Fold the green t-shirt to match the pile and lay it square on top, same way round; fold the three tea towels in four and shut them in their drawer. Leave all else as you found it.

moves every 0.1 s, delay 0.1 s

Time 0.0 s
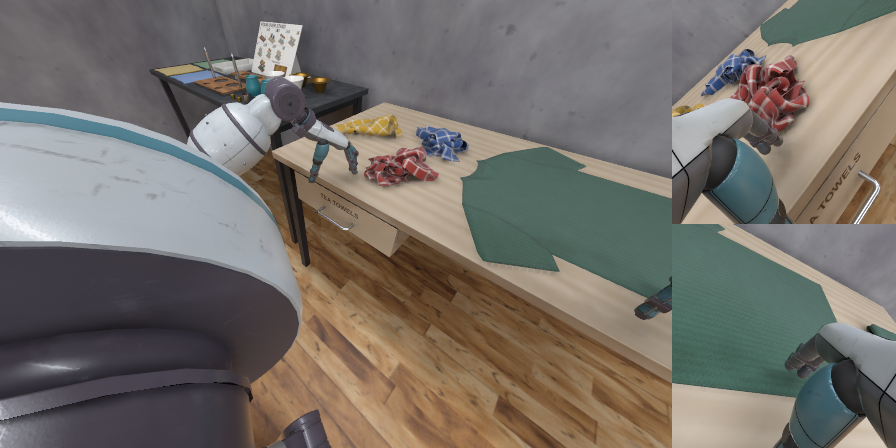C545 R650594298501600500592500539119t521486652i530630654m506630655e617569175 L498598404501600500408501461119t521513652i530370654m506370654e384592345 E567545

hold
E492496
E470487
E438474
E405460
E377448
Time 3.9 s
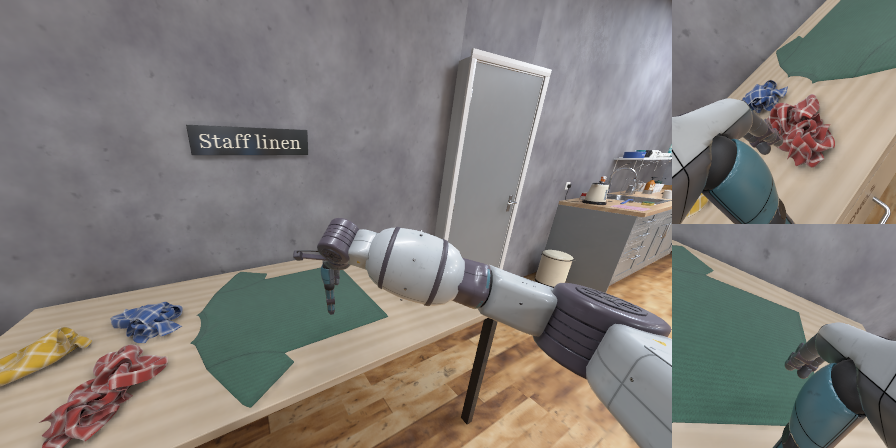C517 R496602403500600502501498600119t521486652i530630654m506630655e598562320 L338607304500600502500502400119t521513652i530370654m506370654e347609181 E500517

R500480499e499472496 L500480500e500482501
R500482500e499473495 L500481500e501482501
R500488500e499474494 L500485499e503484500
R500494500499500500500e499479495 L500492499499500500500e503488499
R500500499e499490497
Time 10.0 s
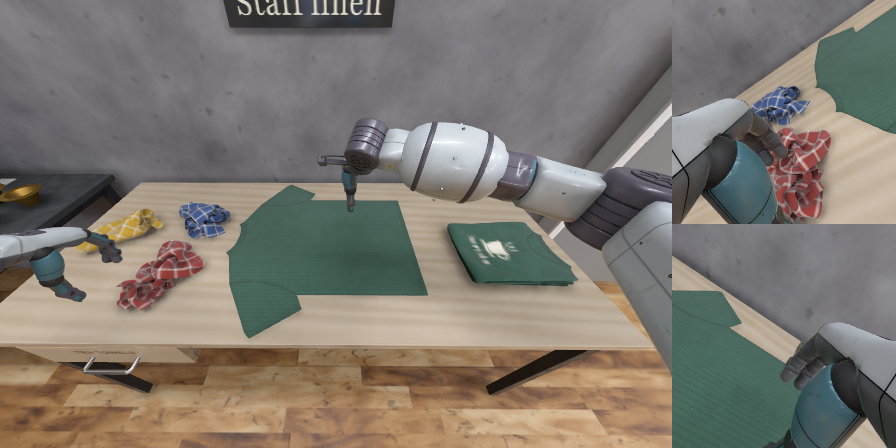C543 R513606395500600501500499600073t522511653i530605655m506605654e617557315 L365608326500600500500500400073t522489653i530395655m506395654e344601199 E500543

R522513480t500510500i500490500m500489500 L534511511t500490500i500510500m500511500
R522513481t500509500i500489500m500489500 L534511511t500491500i500511500m500511500
R522513481t500509500i500489500m500489500 L533511509t500491500i500511500m500511500
R522514481t500509500i500494500m500495500 L532511507t500491500i500506500m500505500
R521514481t500498500m500499500 L532512505t500498500i500505500m500505500
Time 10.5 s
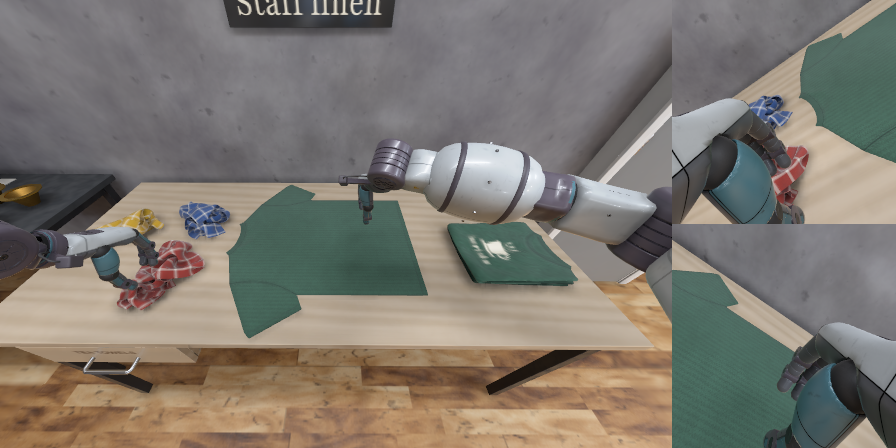C543 R525614385500600501500499600042t522526653i530589655m506589655e629560305 L383614331500600500500500400042t522474653i530411655m506411655e343600206 E500543

R521513482t500507498i500492498m500496499 L532512504t500497500
R522514481t499500500i500498500m500498500 L532512501i500504499m500501499
R522515481t500504500m500498500 L531512500t501486498i500509498m500504499
R522514481t501508499i500495499m500497499 L532513498t500498500i500499500m500500501
R523514481t502523495i500485496m500492498 L534514497499500500500m500500501
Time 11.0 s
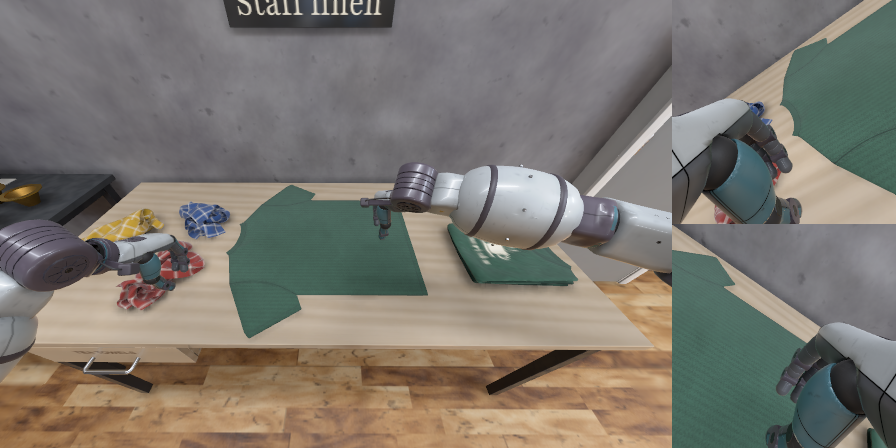C543 R537621375500600501500499600034t522530653i530584654m506586654e640562294 L400621332500600501500501400028t522465653i530419654m506415654e343602212 E500543

R524516480t500499500i500502500m500501500 L535514496i500495501
R523516480t499492502m500503501 L536515495
R523516480 L536516494
R523516481 L535517493
R522517482 L534518493
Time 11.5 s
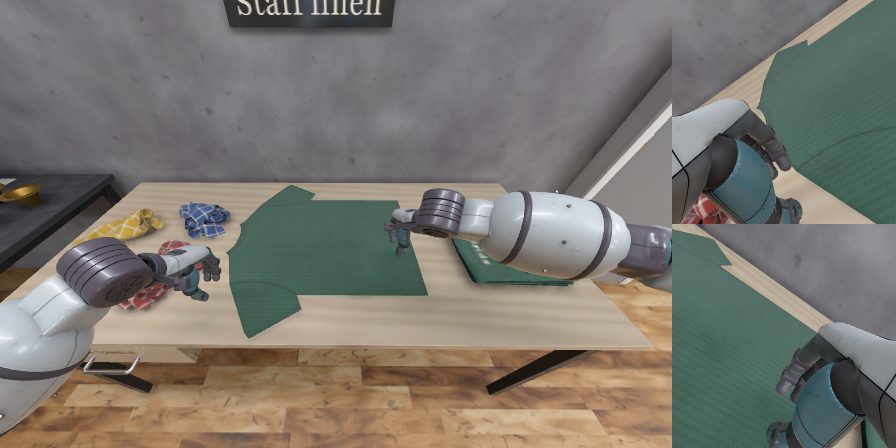C543 R549630364500600501500499600035t521530653i530586654m506586654e651563280 L420629329500600500500500400036t521470653i530414655m506414655e349610219 E500543

R522519482 L533519493
R521520483 L530520492
R520522484499500501500 L527521492
R518523486 L523523491
R517524487 L519525490
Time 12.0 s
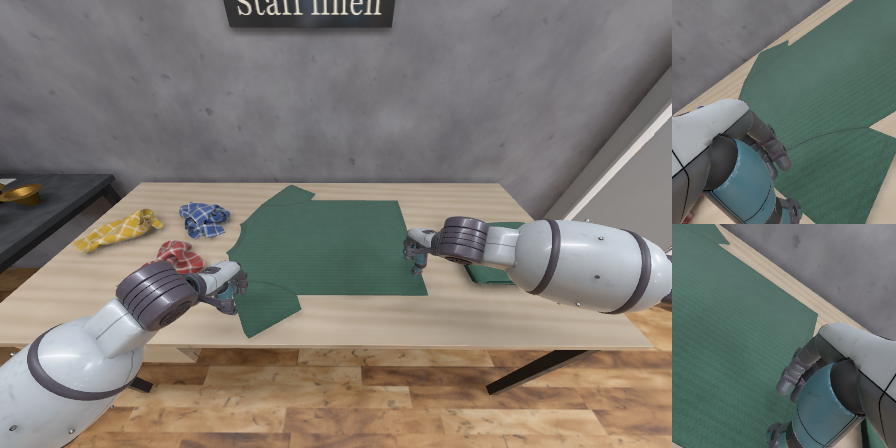C543 R560641356500600500500500600036t521530653i530586654m506586654e658564268 L435641325500600500500500400036t521470653i530414655m506414655e358622220 E500543

R514525489e506501487 L513526490
R511524492 L509525491
R508520495 L506520492
R506515496 L503514494
R503508498 L501508497
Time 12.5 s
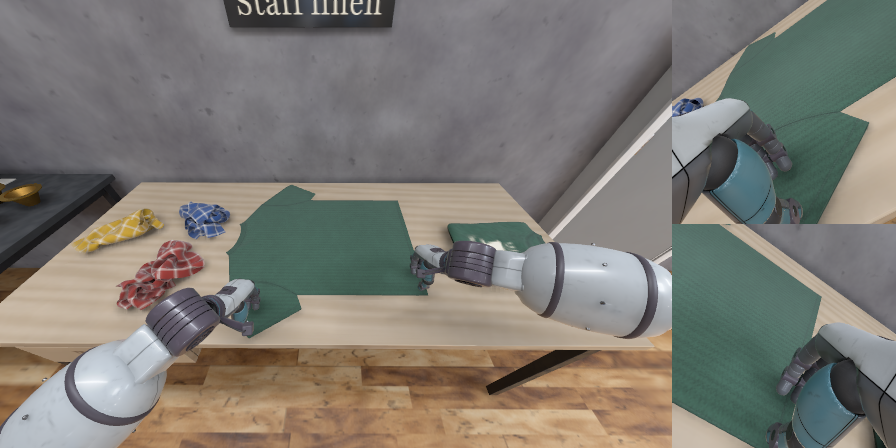C543 R566652351500600500500500600036t521530653i530586654m506586654e660565263 L440652321500600500500500400036t521470653i530414655m506414655e362626213 E500543

hold
hold
R500500500 L500500500
R500501500 L500501500
R500504500 L500504500
R500508500 L500508500
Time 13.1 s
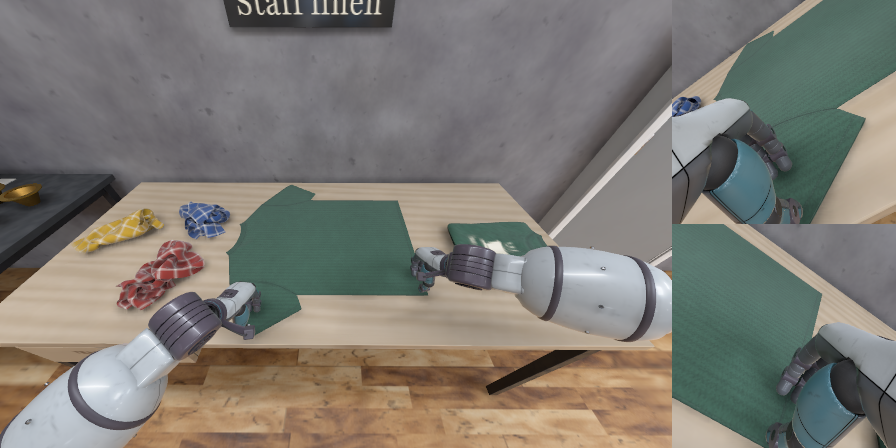C543 R566653351500600500500500600036t521530653i530586654m506586654e660566263 L440653321500600500500500400036t521470653i530414655m506414655e362626213 E500543

R500510500 L500510500
R500510500 L500510500
R500507500 L500507500
R500506499 L500505500
R500505500m500501501 L500504500m500499500
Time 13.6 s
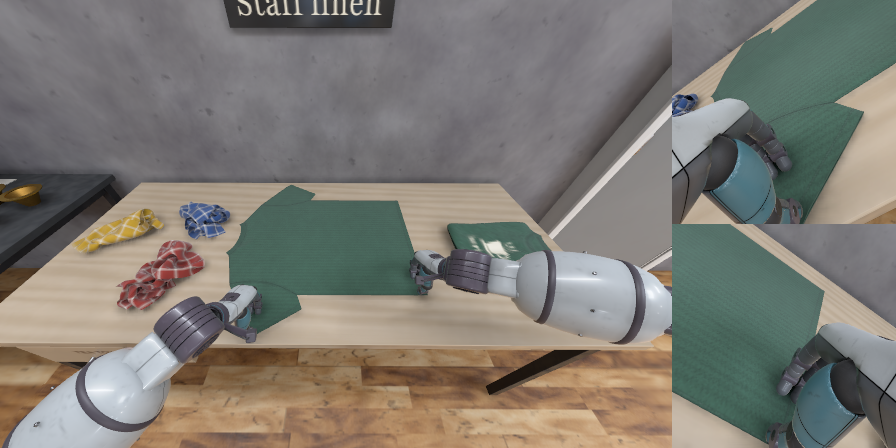C543 R566657352500600501500499600035t521530653i530586654m506585654e659568263 L440657321500600500500500400035t521470653i530414655m506414655e363627212 E500543

R500504500
Rm500501501
Rm500502501 L500503500
R500503500
Ri501501501 Li501500500
L500502500
hold
Rt501500500
Ri500502500m500502501
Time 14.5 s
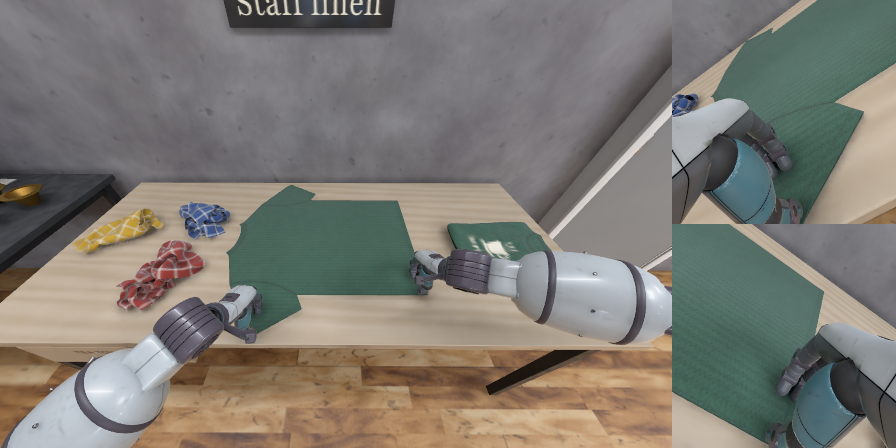C543 R566656352500600501500499600036t522530653i530586654m506586654e659568263 L440657321500600500500500400036t521470653i530414655m506414654e363626211 E500543

Lt499501500
Rm499503501 Lm499499500
Rt499500500i500502501 L500502501500501500500
R500503499501500500500 L500503500502501500500
R501503499503500500500 L500503500503500500500i499500500
Ri500502500
Rt500502500i500499500m501499501 L500503500501500500500t500499500i500501500m501501500
R500504502t500504499i500494499m501498499 L500503502t501495500i500503500
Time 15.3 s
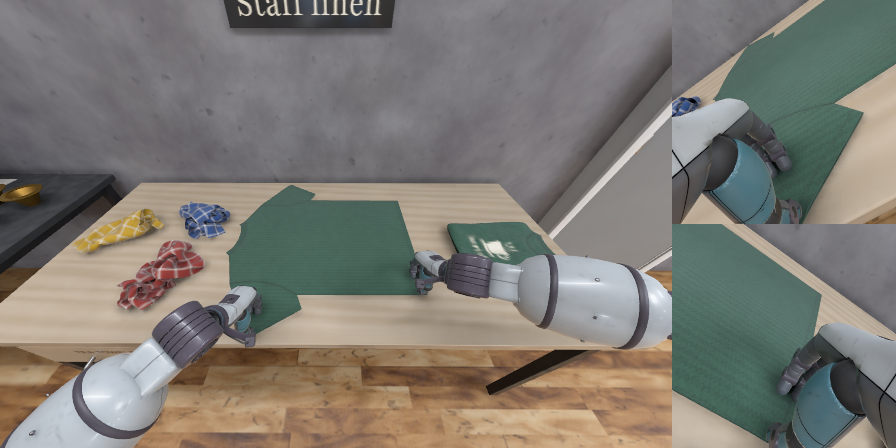C543 R566656352500600504500496600036t521531653i530587655m505587655e659568262 L440657321500600503500503400036t521470653i530414654m505413654e363626209 E500543

R500504503t501514497i500488497m501495498 L500503503t502482496i500512498m501506499
R500503503t503527493i500481495m500491497 L500502503t504468490i500520494m500510497
R501502503t504535487i499477492m500488496 L500502503t504464487i500523492m500513496
R501502502t503526489i499482493m500489497 L500501503i500517494m500511497
R500501502t502521491i500484494m500492498 L500501502m500507498
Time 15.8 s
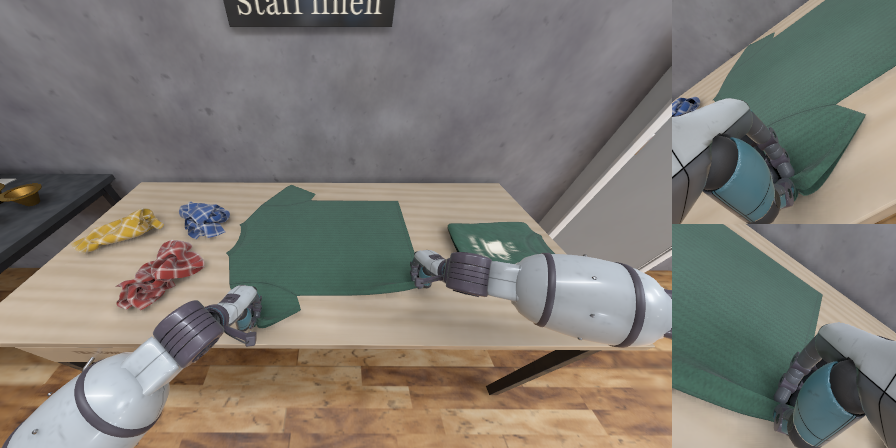C543 R566657352500600503500497600000t523552648i529571651m506574650e659568262 L440657322500600503500503400000t523446648i530428652m506427650e363626209 E500543

R500501502t503521491m500495499 L500502502t502481492i499517494m500505499
R500502503t503522490i500482493m500495499 L500503503t503481492i499519494m500504500
R500503503t503522490i499480493m500494499 L500503503m500504500
R500503503t502523490 L500504503t503480491i499520492m500504499
R500504503t503525489i499479492m501494498 Lt502480491i498519492m500504499
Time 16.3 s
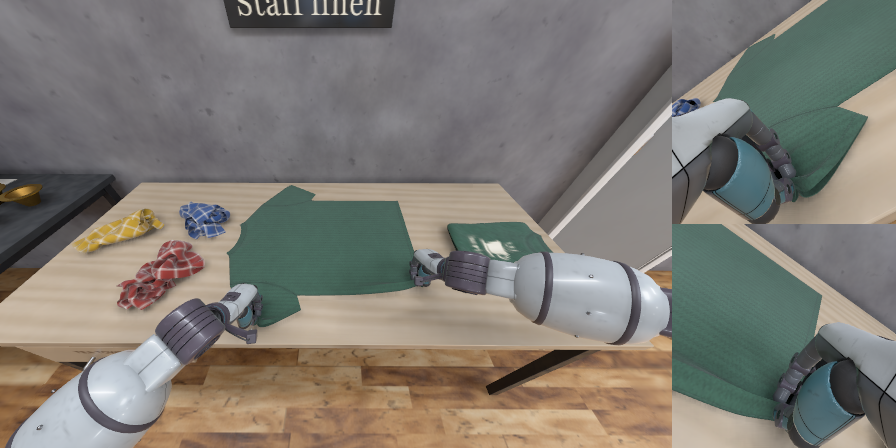C543 R566657354500600504500496600000t523552649i530570653m506570651e659568264 L440657323500600504500504400000t523446649i531429653m506433650e363627211 E500543

R500504503t503526488i499479491m501494498 L500504503t502478491i498520492
R500504503t503527488i498478491m500493498 L500504504t503476489i498522491m501505499
R499504503m500493498 L500503504t503475488
R500504503t503528487i498477490 L500504503t504474488i499524490m501506498
R501504503m501493497 L500504503
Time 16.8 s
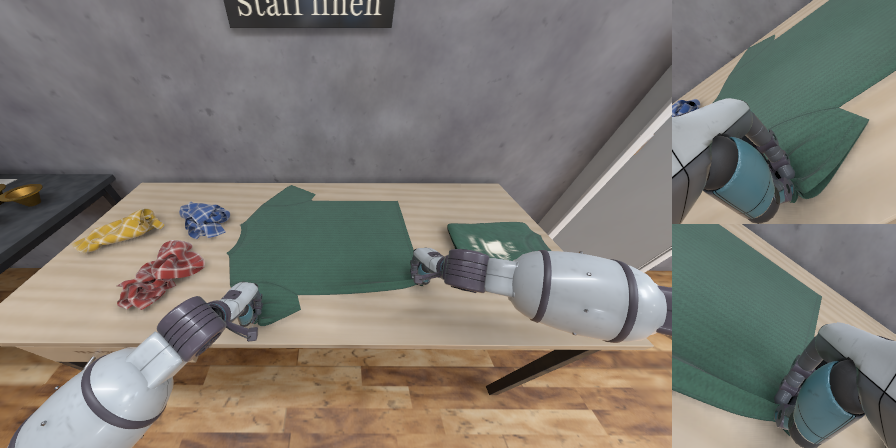C543 R566657355499600504500496600000t520552650i526570653m506568652e659569264 L440657324500600504500504400000t522446649i529429654m506433651e364627212 E500543

Rt506529487i503476490m501492497 L500503503t504473487m500506497
L500503502t504472487i499525489m500507497
R500503501i504475490
Rt507530486m500492496
R500504500i504474489m500491496 Lm501508497
Rt507531485 Lt505472486i501526489
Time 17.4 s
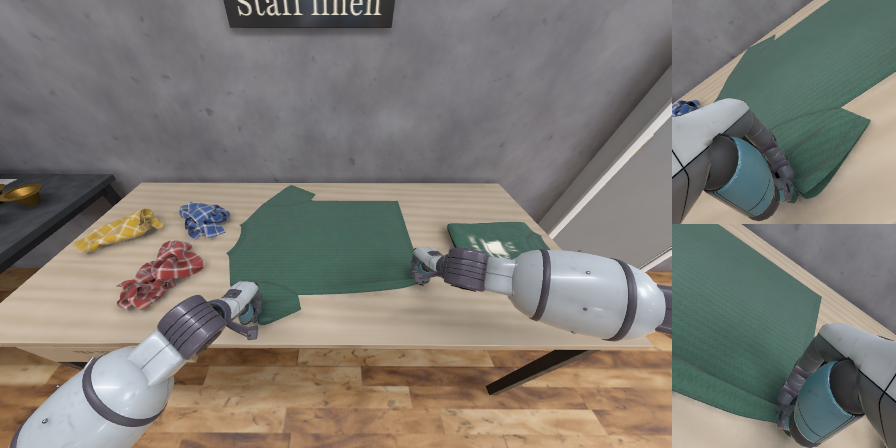C543 R566657356499600504500496600000t519551650i525570654m506568653e658569264 L440657325500600504500504400000t521446650i528429654m506433652e364627212 E500543

hold
Rt505532485i500474488 Lt505471485
Rm501493497 Lt505470485i503526489m500508496
hold
Rt505532485i497476489 Lt505469485
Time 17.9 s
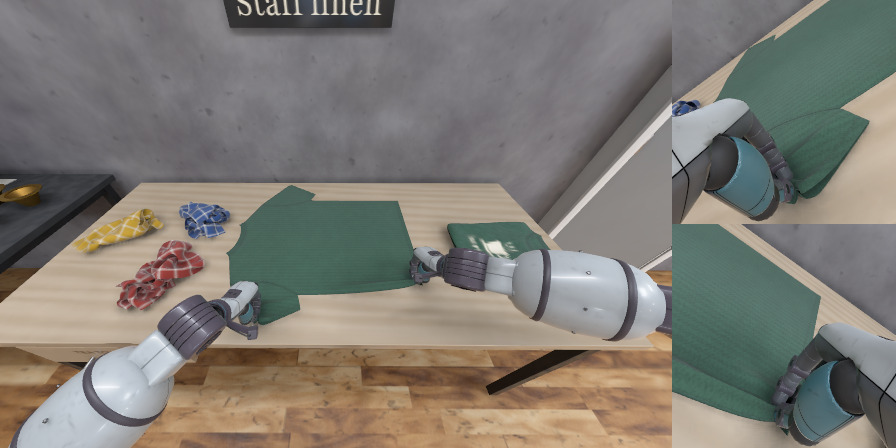C543 R566657356500600504500496600000t521552651i532567654m506566652e658569264 L440657325500600504500504400000t522446650i530430655m506434652e364627212 E500543

Rm501491496 Li497525488m501509496
Rt505532484i497476489
Ri497475488
hold
Rt505533484
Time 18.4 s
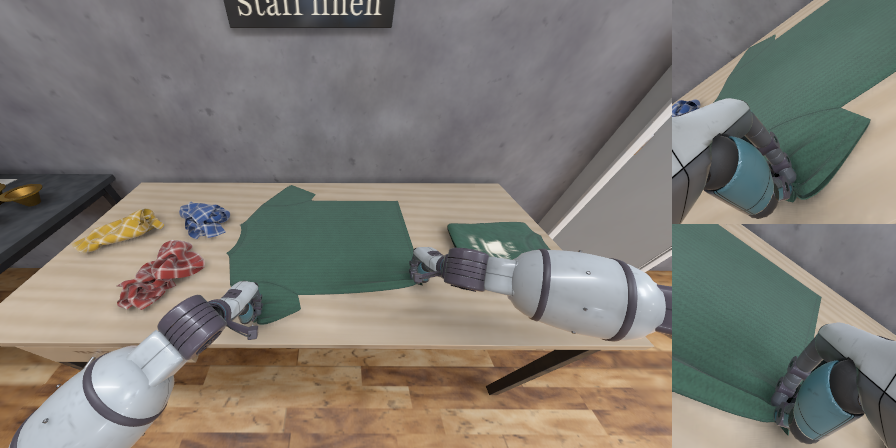C543 R566657356500600504500496600000t521552651i532567654m506566653e658569264 L440657325500600504500504400000t520444650i529432654m505433653e364628212 E500543

hold
hold
R500503500m501490495 L500498501
R500501500i496475488 L500493503
R499498501 L500487505
R499496502 L499482506499500500500
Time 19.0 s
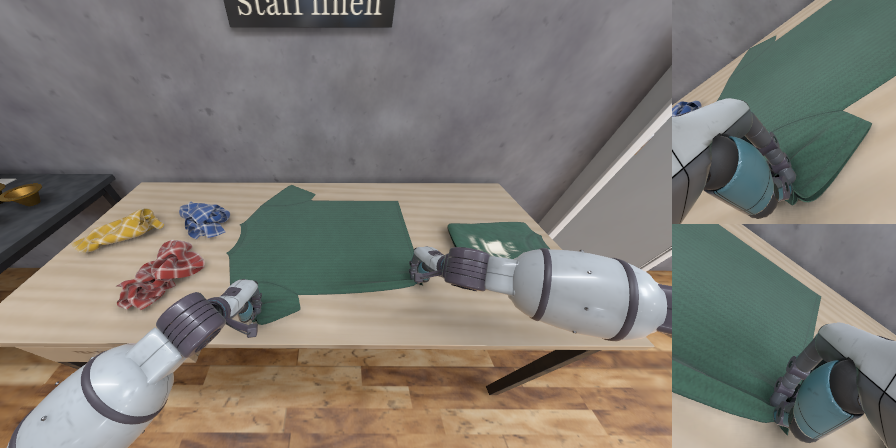C543 R566656356500600503500497600000t521553652i532566654m506566653e659568264 L440654325500600504500504400000t520444650i529432654m505433653e364627214 E500543

R500494502500499499500 L499479507
R500493503499499499500t505533483 L500478509499500500500
R500492503 L500478511498500500500
R500492504498500500500 L500479512
R500493505 L500480514498500500500
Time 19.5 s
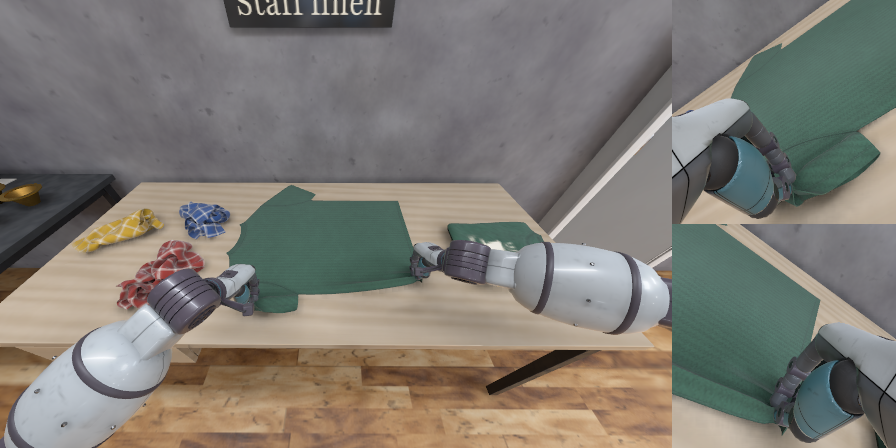C543 R566652357501600502499498600000t521553652i532566654m506566653e658567265 L440642330500600502500502400000t520444650i529432654m505433653e364627225 E500543

R499494505498500500500 L500481515498500500500
R500494505 L500482516498499500500
R500493506498500500500 L500482516498499500500
R501494506 L500482517498500500500
R501494506498500500500 L500482518498500500500
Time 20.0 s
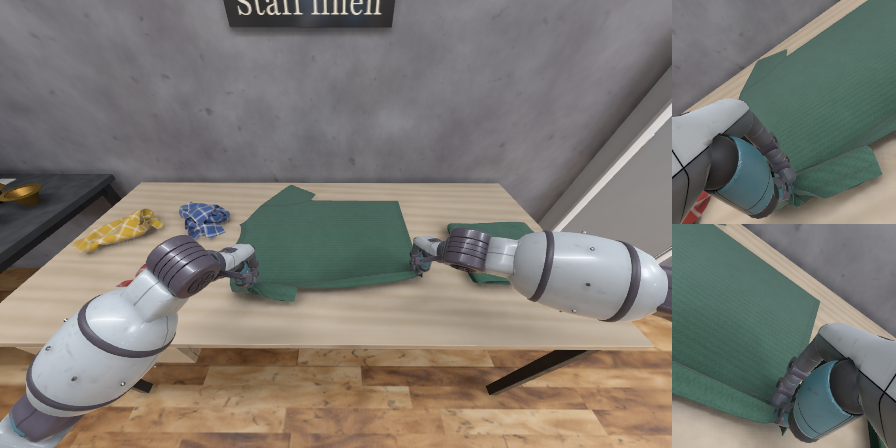C543 R566649360500600499499501600000t521553652i532566654m506566653e658565267 L440632339500600498500498400000t520444650i529432654m505433653e366627239 E500543

R500495506498500500500 L500484519498500500500
R500494506498500500500 L500484519498500501500
R500495506498500500500 L500485520498500501500
R500495507497500500500 L500486521498500500500
R500496507497500500500 L500489521497500500500
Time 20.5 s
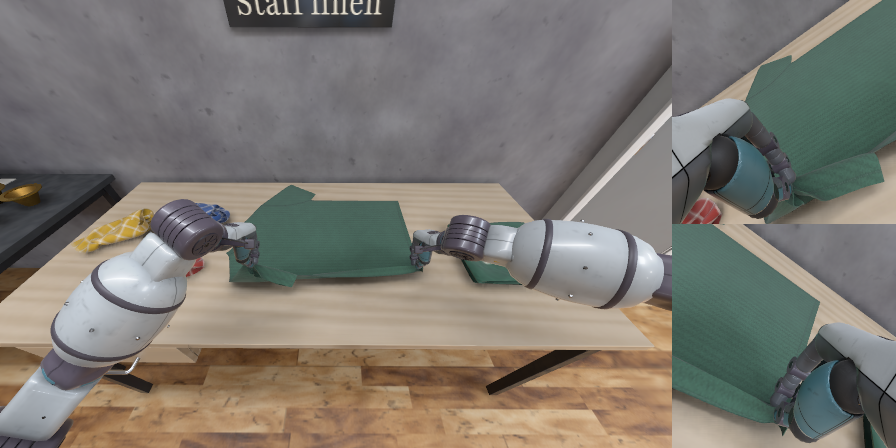C543 R566646363501600494500506600000t521553652i532566654m506566653e656564270 L440624349500600494500494400000t520444650i529432654m505433653e370625254 E500543

R499496507498500500500 L500489521498500500500m502510495
R500496508498501500500 L500489522498500500500
R501496508497500500500 L500489523498500500500
R500496507497500500500 L500490523497500500500
R500497507497500500500 L500492523
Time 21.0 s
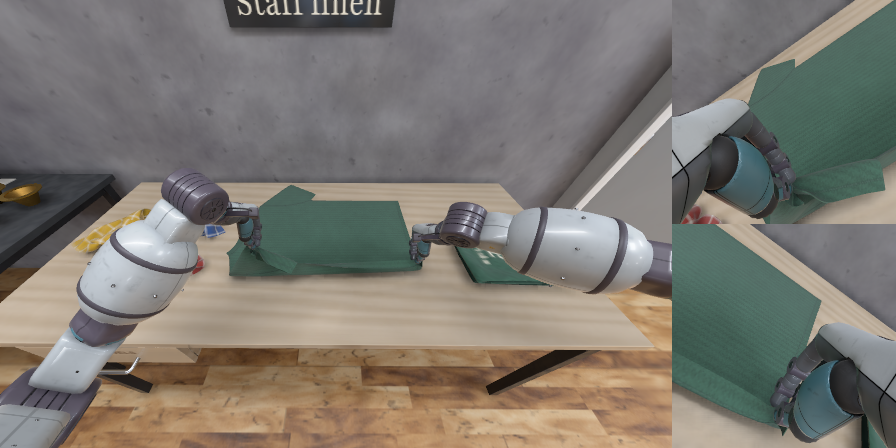C543 R566643367500599489500511599000t521553652i532566654m506567653e655564274 L440618361500599489500489401000t520444650i529432654m506433653e375622268 E500543

R500497508498500500500 L500493522498500500500
R500498507498500500500 L499495519498500500500
R500499505 L499496514
R500499503499500500500 L500497510500500500500
hold
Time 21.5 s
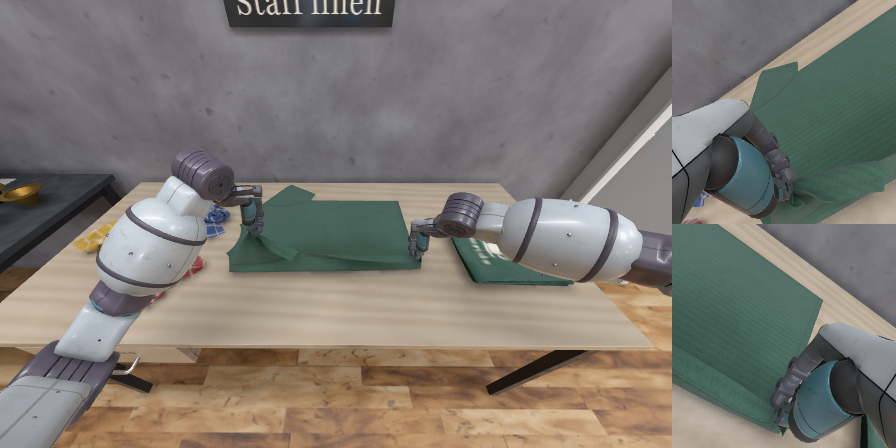C543 R566642370500599486500514599000t521553652i531566654m506567653e653563276 L440615370500599486500486401000t520444650i529432654m506433653e379619276 E500543

hold
hold
L500500500
hold
hold
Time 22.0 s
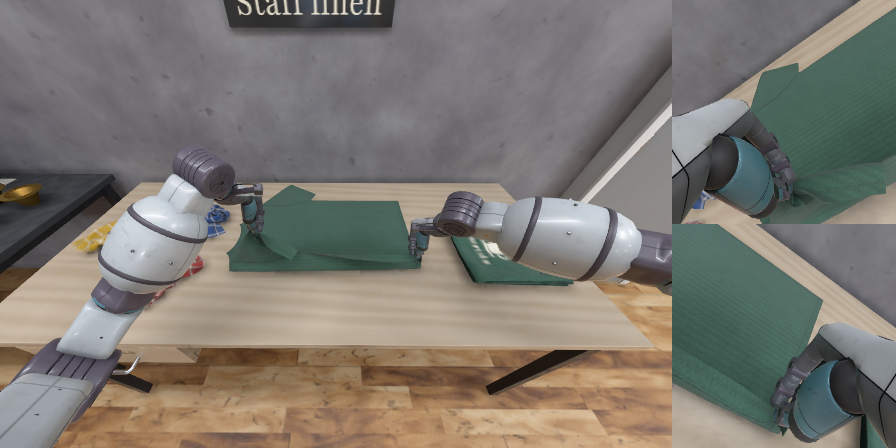C543 R566642370500599486500514599000t521553652i532566654m506567653e653563276 L440615370500599486500486401000t520444650i529432654m506433653e379619276 E500543

hold
hold
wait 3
L500500500499500500500
hold
hold
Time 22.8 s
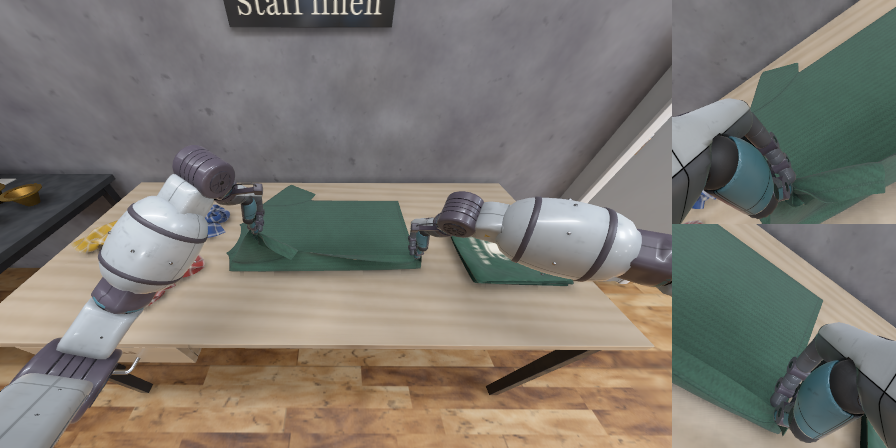C543 R566642370500599486500514599000t521553652i532566654m506567653e653563276 L440615370500599485500485401000t520444650i529432654m506433653e379619277 E500543

hold
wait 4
R500500502499500500500 L500501505
R500500504498500500500 L500502511499500500500
R501501507497500500500 L501503518497500500500
R501501509497500500500e495496509 L501505522497500500500
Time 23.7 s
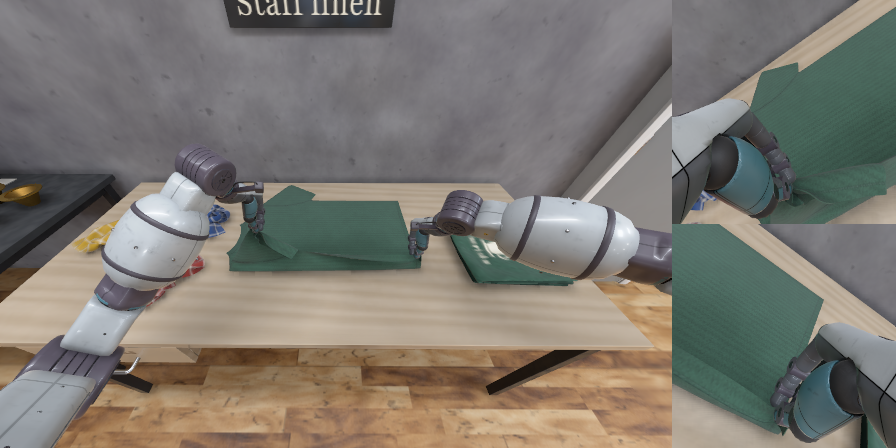C543 R566642371500599484500516599000t521553652i532566654m506567653e652563278 L440616373500599484500484401000t520444650i529432654m506433653e381618280 E500543

R501501509497500500500 L500506525497500500500
R501501509496500500500 L500507525496500500500
R500502509496500500500 L500508524496500500500
R500501510496501500500 L500509524497499500500
R501502509496501500500 L500510523497500500500
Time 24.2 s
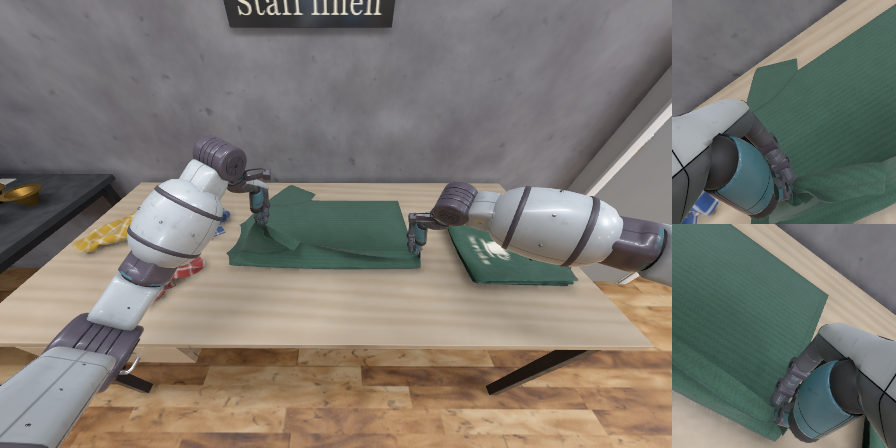C543 R566643375500597477500523597000t521553651i532566655m506567653e649563283 L440620386500597476500476403000t520444650i529432654m506433653e387615289 E500543

R500502508496500500500 L500510523496500500500
R500503508495500500500 L500513522496500500500
R501504508495500500500 L500514522496500501500
R500506508495500500500 L500517521496500501500
R500506507495500500500 L501517520496500500500
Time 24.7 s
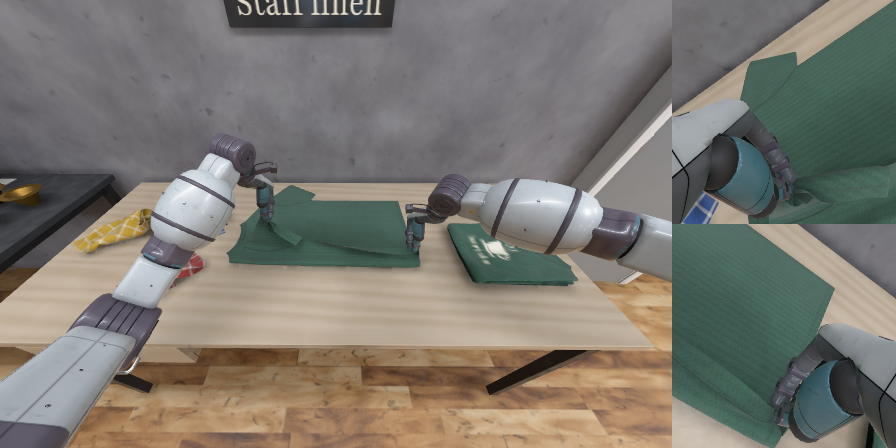C543 R566645379500595468500532595000t521553651i532566655m506567653e645563289 L440626398500595468500468405000t520444650i529432654m506433653e394611297 E500543

R500506507495500500500 L500519519496500500500
R500506507495500500500 L500518519496500500500
R500507507495500500500 L500520518495500500500
R501507506495500500500 L499520517495500500500
R500507506494500500500 L500522515495499501500
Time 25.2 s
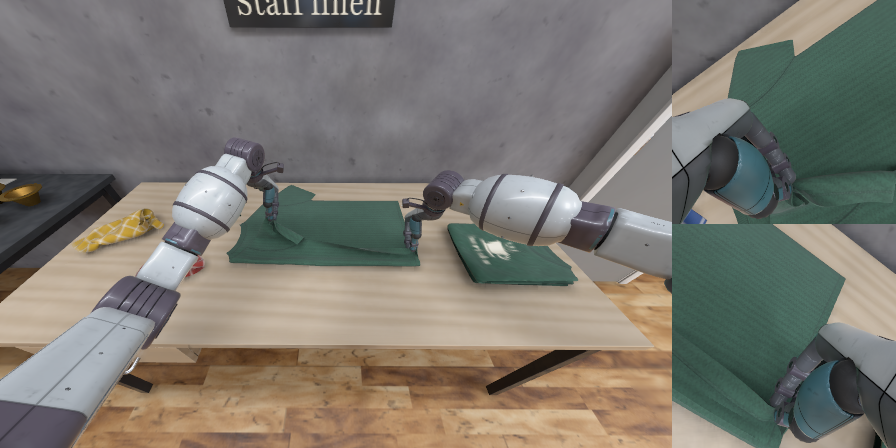C543 R566648383500591459500541591000t521553651i531566654m506567653e640565294 L440636408500591458499458409000t520444650i529432654m506433653e402607305 E500543

R500508505495500500500 L500522514496499501500
R499508505496500500500 L501523512497500500500
R501508503497500499500 L499522510498500500500
R501507503498500499500 L500521508498500500500
R500506502498500500500 L500519506
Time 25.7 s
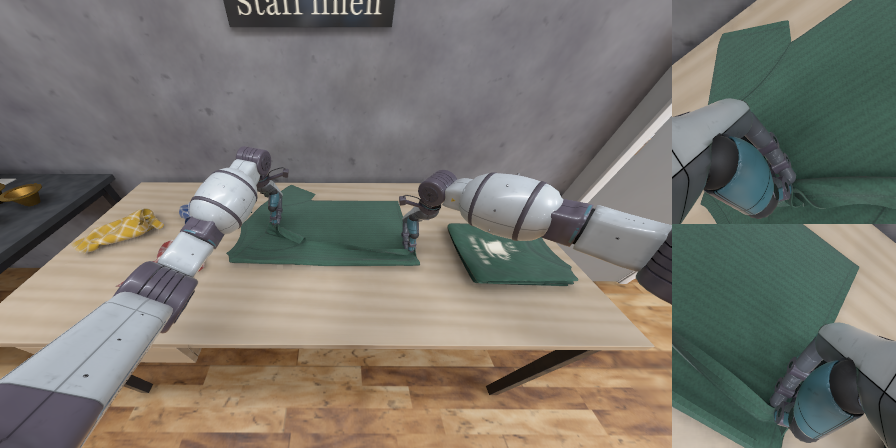C543 R566652384500588452501548588000t521553651i531566654m506567653e635567298 L440648414500587451500451413000t520444650i529432654m506433653e410605310 E500543

R500505502 L500515504
R500503501499500500500 L500510503500500500500
L500505501
Rm500489495
hold
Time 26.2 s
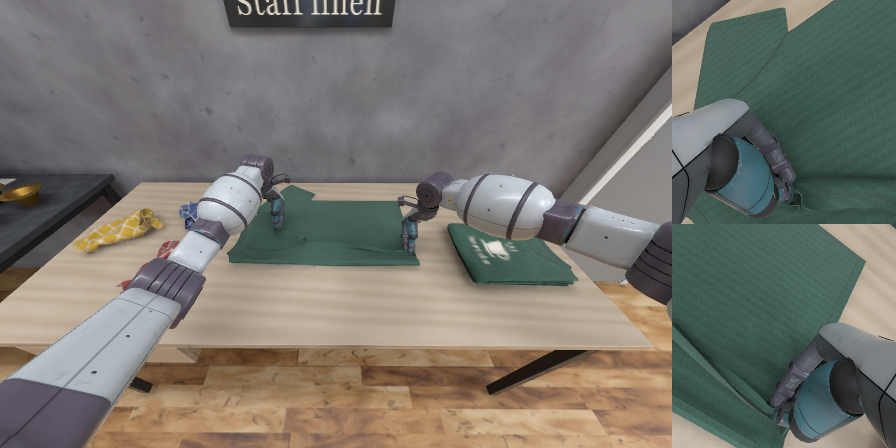C543 R566654385500587450501550587000t521553651i531566654m506567653e634568299 L440654415501586450500450414000t520444650i529433654m506433653e411605311 E500543

hold
Ri497475488
hold
Rt506533484i497476488 Lt506472486
R500500500501500500500t504523490i498484492m501495497 L500500499501500500500t505482492i500516493m501505497e495500498
R500500499503500500500t502502498i498500498m501505500 L500500498503500501500t503502500i500501498m500496500
R500500499505499500500t501487501i498512500m501511501 L499500496504500501500t501516503i500491500m500490501
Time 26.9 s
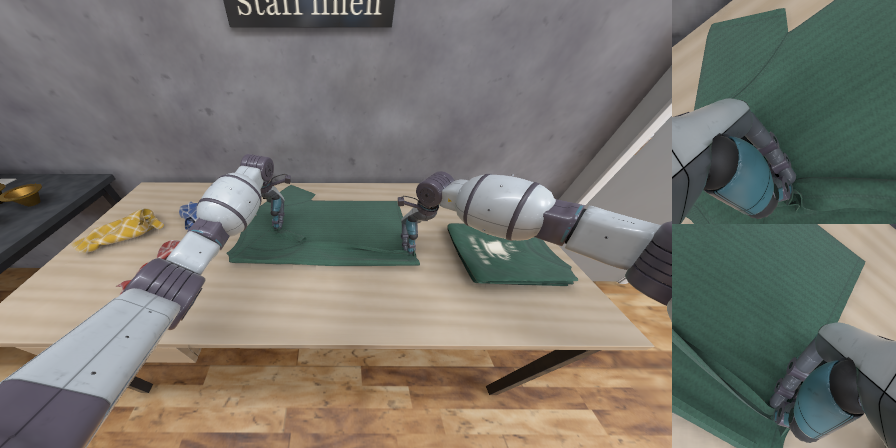C543 R566654385500587451501549587000t520553652i531566654m505567653e635568298 L440654415500587451500451413000t520444650i530432654m506432653e409605309 E500543

R500500498506499500500t501484502i499513500m500512501 L500499495505500500500t501519503i500489501m500490501
R500500499506500500500t501484502i500511500m500509501 L499499496507500500500t500516503
R500500499507500500500t500496501i500502501m500501501 L500499497507500500500t500504501i500498501m500499500
R500500499507500500500t500497500i500502500m500501500 L501501497507500500500t500502500i500498500m500498500
R500500499507500501500t500498500i500502500m500502500 L500500498507501500500t500503500i500497500m500497500
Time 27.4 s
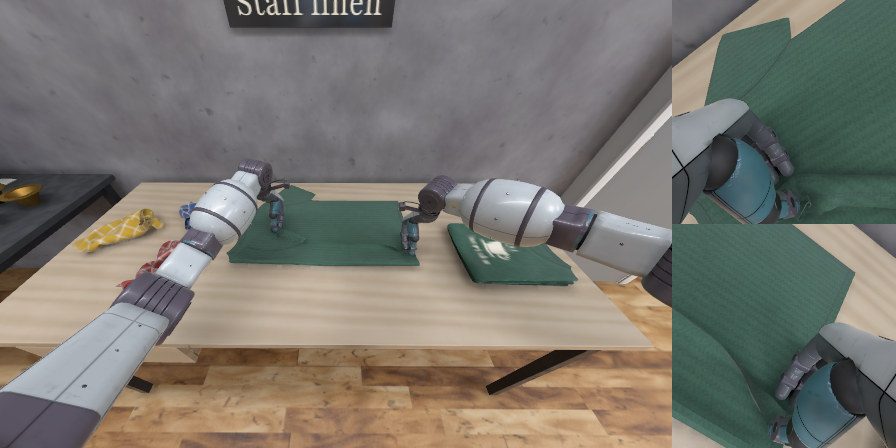C543 R566654385500592461500539592021t521537653i530578655m506578655e639568294 L440654414499592461500461408020t521462653i530422655m506422654e404611303 E500543

R499500499507500501500i500503500m500503500 L500501499507501500500
R500500499508500500500 L500500500507500499500
R500500500508500500500 L500501499507500499500
R500501500507500500500 L500501499508500500500
R500501501507500500500 L500501500507500500500
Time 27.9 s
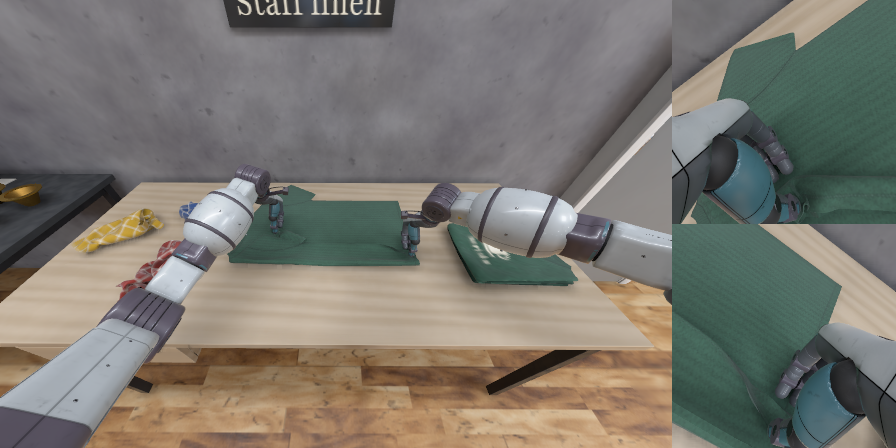C543 R566654386500597475500525597026t521535653i530581654m506581654e643568289 L440654414500597474500474403026t521465653i530419655m506419654e400616296 E500543

R500501502507500500500 L500500502507500500500
R501500505507500500500 L501500504507500500500
R500501507508500500500e503500496 L502501507507500500500
R500501509508500500500 L501501510508500500500
R500500511507500500500 L501501512508500500500
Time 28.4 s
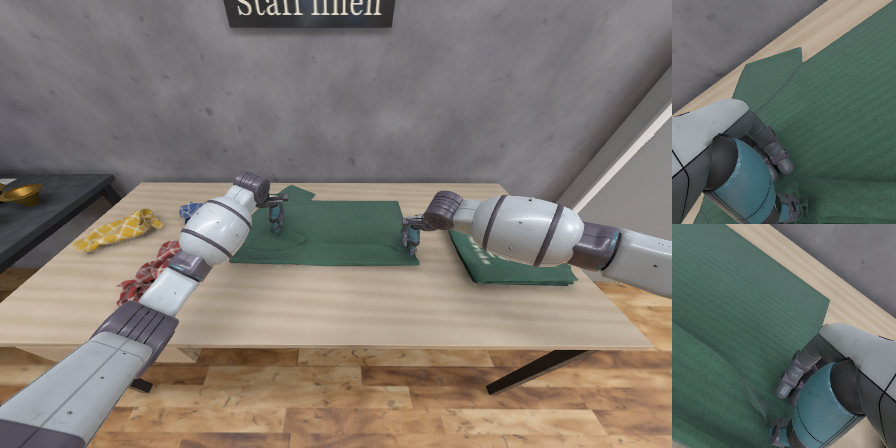C543 R566655389500599488500512599026t521535653i530581655m506581654e644569287 L440654417499599487500487401026t521465653i530419655m506419654e398619293 E500543

R500501512507500500500 L501501513507500500500
R499501512507500500500 L502500514507500500500
R500501511506500500500 L502501514507500500500
R500499512505500500500 L502501514505500500500
R500499514504500500500 L502499515504500500500
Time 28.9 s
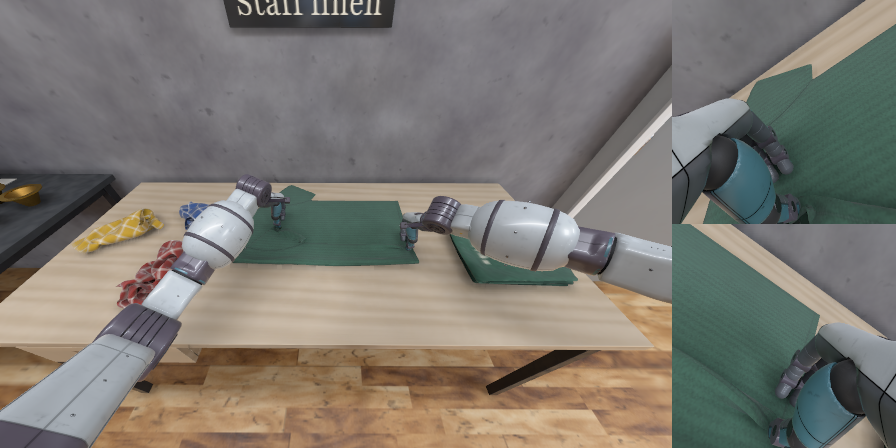C543 R566655395500600500500500600026t521535653i530581655m506581654e644571287 L441655425499600500500500400026t521466653i530419655m506419654e401620293 E500543

R500499515504500500500 L502498516504500500500
R501499514504500500500 L502499516503500500500
R500498513503500500500 L502498515503500500500
R500497513502500500500 L502496514503500500500
R500496513502500500500 L501497513502500500500
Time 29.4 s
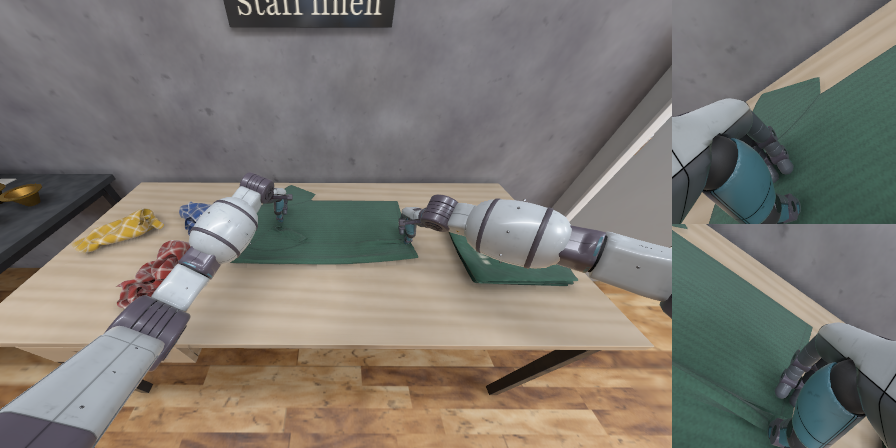C543 R566654403500600505500495600026t521535653i530581655m506581654e641572290 L442654433499600505500505400026t521466653i530419655m506419654e404618297 E500543

R500494512t501500500 L500495512
R500492511 L500491511
R500489510 L501488511
R500487509 L501487510
R500487508t499500500 L500487508
